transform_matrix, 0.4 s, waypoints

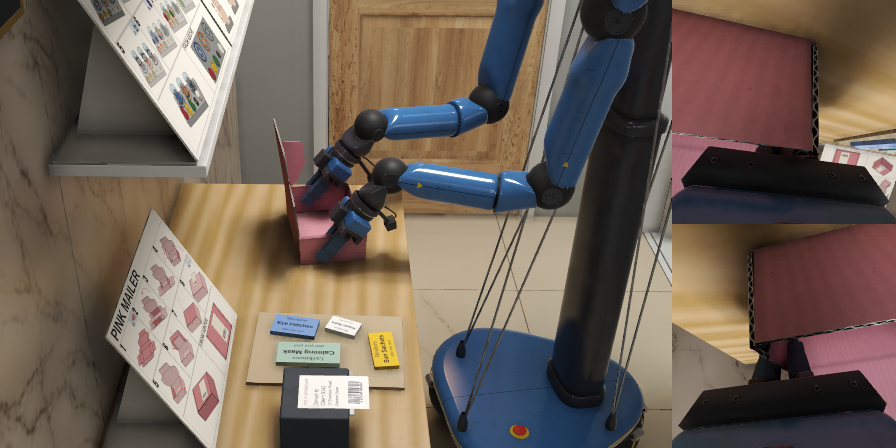R 587 -90 41, 65 3 -76, -3 100 1, 15. L 581 119 25, 63 2 -78, -3 100 0, 13. Base. Camera 794 1629 1061, -13 -83 -53, -99 15 1
right matrix: -0.756 -0.032 0.653 0.587 -0.018 0.999 0.028 -0.090 -0.654 0.009 -0.757 0.041; gripper: 0.015
left matrix: -0.778 -0.029 0.628 0.581 -0.021 1.000 0.021 0.119 -0.628 0.003 -0.778 0.025; gripper: 0.013
base: 0.000 0.000 0.000

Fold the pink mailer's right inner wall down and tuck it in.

right matrix: -0.766 -0.027 0.643 0.589 -0.021 1.000 0.017 -0.089 -0.643 -0.001 -0.766 0.007; gripper: 0.009
left matrix: -0.766 -0.031 0.642 0.581 -0.021 1.000 0.023 0.119 -0.642 0.004 -0.767 0.011; gripper: 0.009
